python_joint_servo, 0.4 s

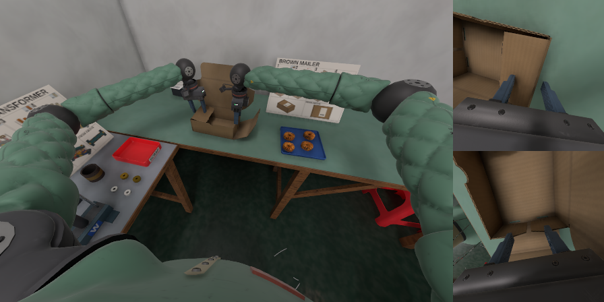R joints 89 17 -93 91 -91 86 -14, 780 107 87, 0 0 -100, 100 -3 0, 63. L joints 71 54 -69 99 87 -89 38, 805 322 84, 1 -18 -98, 8 98 -18, 54. Torso joints 594. Base. Camera 140 21 551, 65 15 -75, 22 -98 0
right.servo_j([1.559, 0.297, -1.630, 1.589, -1.588, 1.504, -0.249])
right.gripper.move(0.063)
left.servo_j([1.237, 0.946, -1.202, 1.727, 1.513, -1.561, 0.664])
left.gripper.move(0.054)
torso.move(0.594)
base.move(0.000, 0.000, 0.000)

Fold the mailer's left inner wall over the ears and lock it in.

right.servo_j([1.555, 0.296, -1.635, 1.590, -1.595, 1.499, -0.247])
left.servo_j([1.218, 0.964, -1.240, 1.822, 1.304, -1.488, 0.745])
left.gripper.move(0.048)
